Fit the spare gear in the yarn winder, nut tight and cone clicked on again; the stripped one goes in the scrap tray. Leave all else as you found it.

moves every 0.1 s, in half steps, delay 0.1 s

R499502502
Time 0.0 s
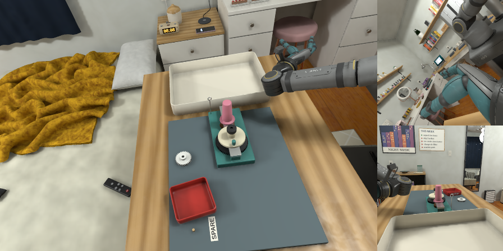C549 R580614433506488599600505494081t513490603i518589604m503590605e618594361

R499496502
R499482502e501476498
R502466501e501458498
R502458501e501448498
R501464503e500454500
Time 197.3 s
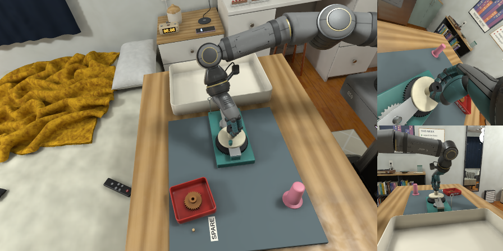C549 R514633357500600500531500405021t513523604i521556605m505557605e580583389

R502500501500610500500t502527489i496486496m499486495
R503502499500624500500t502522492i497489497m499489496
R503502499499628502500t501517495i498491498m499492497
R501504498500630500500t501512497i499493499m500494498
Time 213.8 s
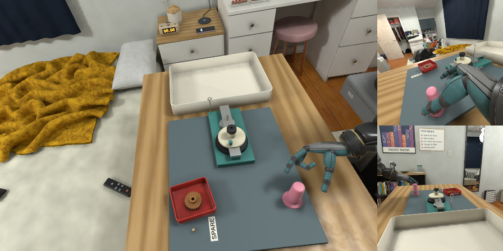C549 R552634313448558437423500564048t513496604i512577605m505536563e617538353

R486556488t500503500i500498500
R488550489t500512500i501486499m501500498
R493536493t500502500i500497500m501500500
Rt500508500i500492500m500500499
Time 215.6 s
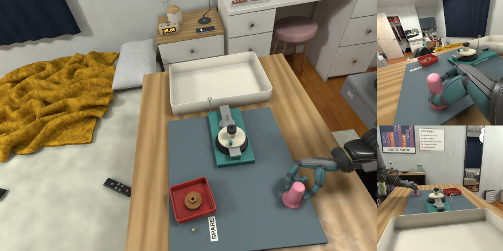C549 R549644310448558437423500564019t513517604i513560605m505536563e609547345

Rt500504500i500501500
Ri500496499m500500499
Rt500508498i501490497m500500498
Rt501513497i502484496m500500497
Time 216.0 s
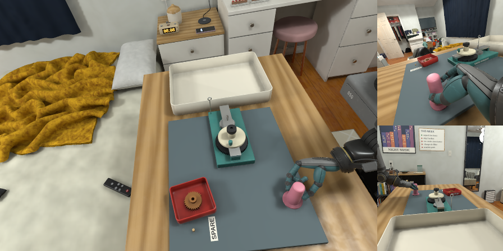C549 R549644310448558437423500564016t513519605i513559605m505536562e609547345

hold
R498486503t501515496i502485496m500500497
R497458505500502500500i502486496m500500497
R488434525500504500500
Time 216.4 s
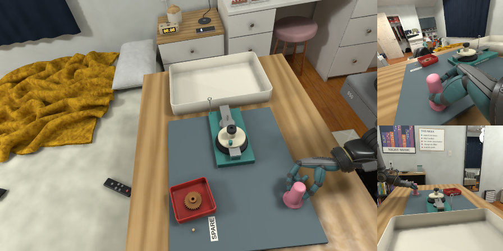C549 R549643310448558437423500564015t513519604i513557605m505537559e610547345

R473426554500508500500m500500497
R456432584500510500500
R445444603500512500500
R440454614498512499500m500500498
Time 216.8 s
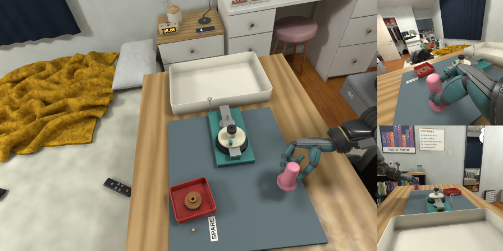C549 R544631320445558440426500567015t513520604i513557605m506537556e615539354

R438460617500512500500
R438462617500510500500
R438460617500512500500m500501498
R438460617500512500500
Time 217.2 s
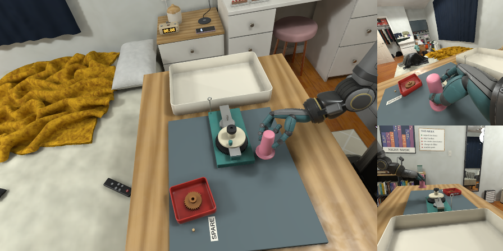C549 R533623339442558443430500572015t513520604i513557605m506537554e618534364

R438460617500512500500
R441462617500512500500
R439460616499512502500
R442482611500512500500
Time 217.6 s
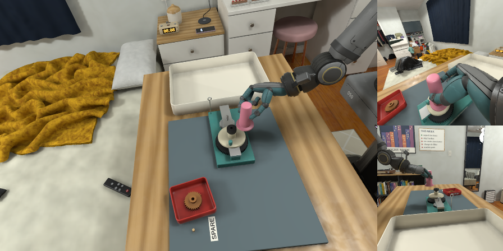C549 R523616359438558447436500576015t513520604i513557605m506538553e619532371

R446516601500510500500
R460550577500510500500
R476568546500508500500
R492560519500506500500
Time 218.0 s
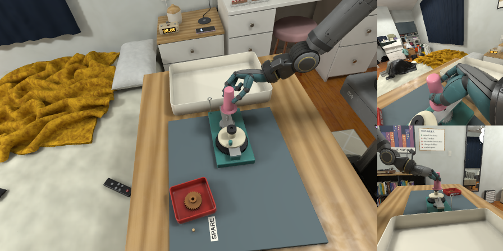C549 R514619375435558451440500580015t513520604i513557605m506538553e614535375

R498538503502504501500
R500518500
R500508500
hold
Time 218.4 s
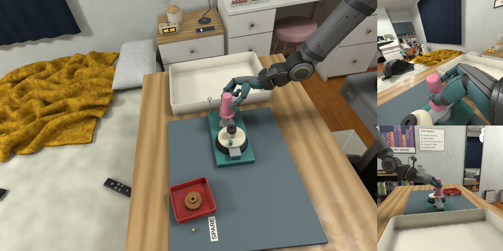C549 R514625376433558453442500581015t513520604i513557605m506538553e607538374

hold
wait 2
R502508501502500501500
R502514501503500502500
R502518501
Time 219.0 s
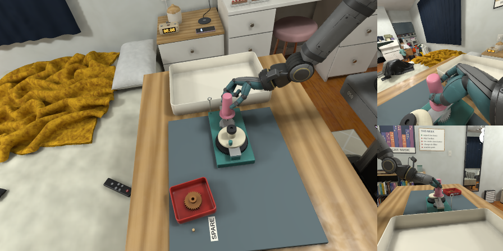C549 R514625376433558453442499582015t513520604i513557605m506538553e607538374

R500518500
R500516500
R500514500
R499510502
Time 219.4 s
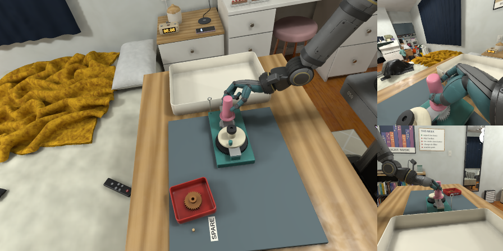C549 R514628376433558454442498581015t513520604i513557605m506538553e605540373

hold
hold
R500504500
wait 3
R500514500502500501500t503519494i502482494
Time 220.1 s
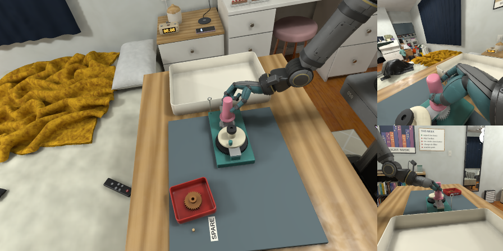C549 R514629376433558454442498582015t513520604i513557605m506538553e604540373

R501526498505500503500t505532487i505470486m500500501
R501532498t506542478i508461477
R500532500
R500530500i509460476
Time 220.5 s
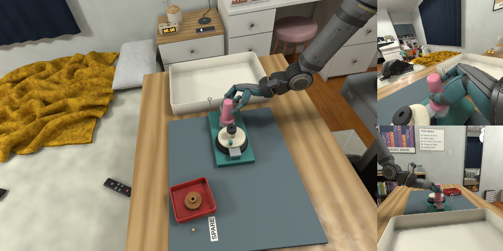C549 R514632376432558455442495581014t513521604i512557605m506538553e602542373

R501532498m500500499
R501532498504500501500
R502528497509500501500
R503526495
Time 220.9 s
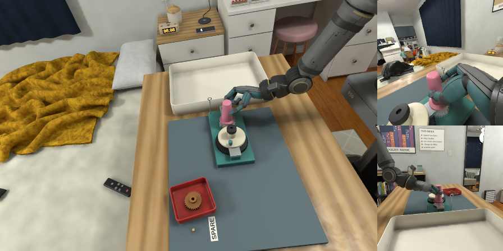C549 R514633376431557456442493581013t518522604i513558605m506538553e600544372

R501526496504500498500
hold
hold
hold
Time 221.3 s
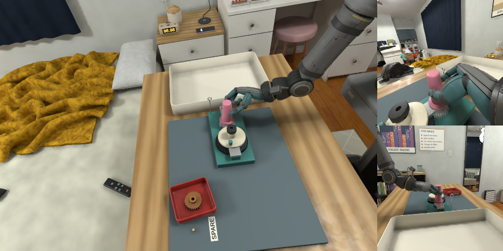C549 R515634376429557458442488581012t519524603i513559605m506538553e599545371

R499516497
R499508497
R499502497
R499496497
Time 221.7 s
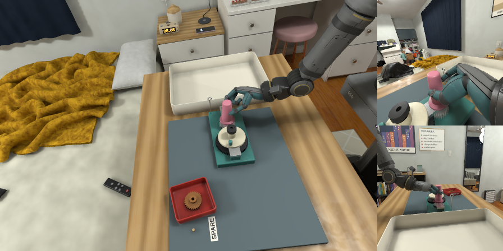C549 R515633376430557458442489581012t518524603i513559605m506538553e600545371

hold
R501498498
hold
hold
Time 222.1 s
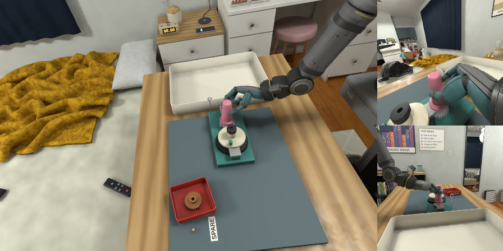C549 R514633376430558458442490581012t516524603i512559605m506538553e601544371

hold
Rt501521492i504475492
Rt501500500i500499500
Rt500499500i500501500
Rt500499500i500501500
Rt500498500i500501500
Rt500497500i500501500
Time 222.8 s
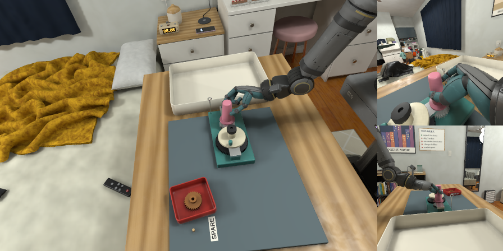C549 R515632376430558458442490581016t516522604i512563605m506538553e601543371

Rt499490500i501507499m500499504
Rt498485500i501514499m500499506
Rt497484501i501515500m500499507
Ri501508500m500500505
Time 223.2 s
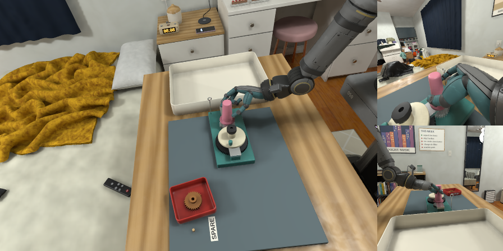C549 R515632375431558458442490581030t515511604i512572605m506536557e601543371

Ri500501500m500500504
hold
R499488502
R499462502i500499500m500500501
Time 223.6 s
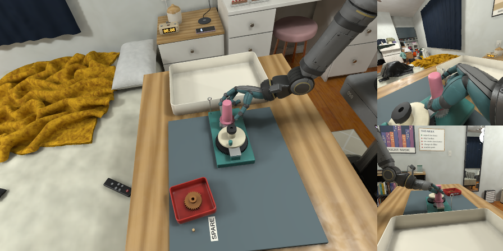C549 R515632375431558458442490581041t513503605i512576605m506536562e601543371

R502436501
R505418503
R508416506
R510424509
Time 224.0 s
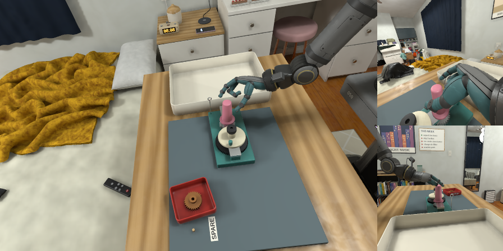C549 R515621376431558458442490581041t513503605i512576605m506536562e608538372

R510444509
R507470507
R502488504
hold
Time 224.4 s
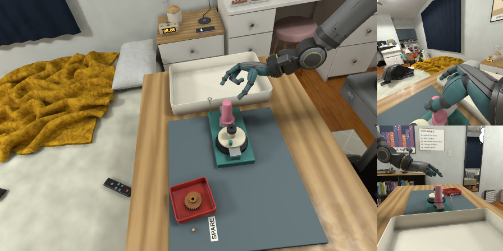C549 R517612377431558458442490581041t513503605i512576605m506536562e617533374

hold
hold
hold
hold
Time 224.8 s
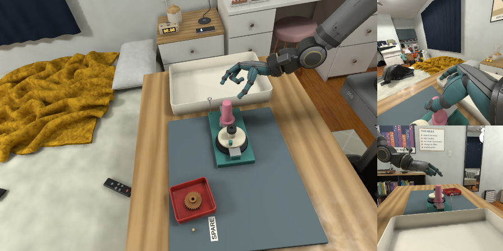C549 R517611377431558458442490581041t513503605i512576605m506536562e618533374

hold
hold
hold
hold
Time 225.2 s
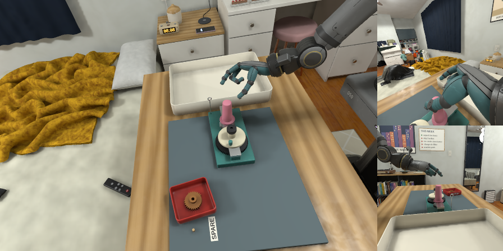C549 R517611377431558458442490581041t513503605i512576605m506536562e618533374

done
